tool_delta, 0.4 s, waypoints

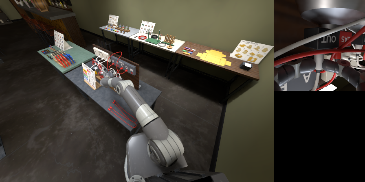R -325 720 915, -4 24 97, -100 0 -4, 10, tips 0 -18 158, 30 95 176, 0 14 160, -30 94 176. Base. Camera 1728, 0 77 64, 100 0 0

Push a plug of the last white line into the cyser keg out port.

R506500501500500501490t500514492i500500500m500476485r500500500 B500500500
